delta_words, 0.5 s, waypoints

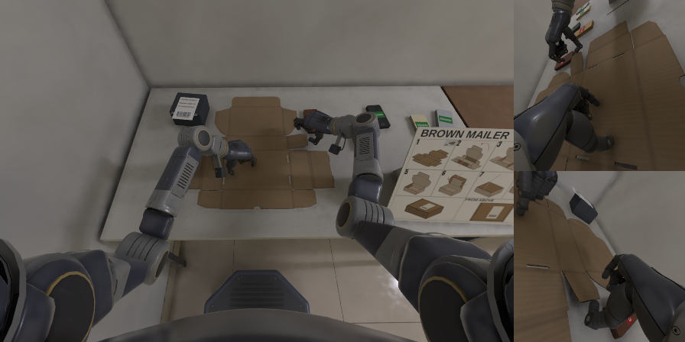R 175 650 545, -23 94 26, -76 -34 55, 28, tips 19 17 106, 16 77 107, 6 43 75, -10 40 66, -21 39 60. L -51 665 407, 1 100 1, -91 1 -42, 39, tips 15 -11 125, 15 -88 126, 6 -43 73, -10 -41 65, -21 -39 58. Base. Head 0 59. Camera 683, 0 86 51, 100 0 0

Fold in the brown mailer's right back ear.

R left 10 down 11 tipright 1 close 1t497500500i500500501m500500500r500500500l500500500 L left 2 down 12 near 3 tipaway 0 open 31t499528496i500494499m500499501r500500501l500500501 B500500500 E500500
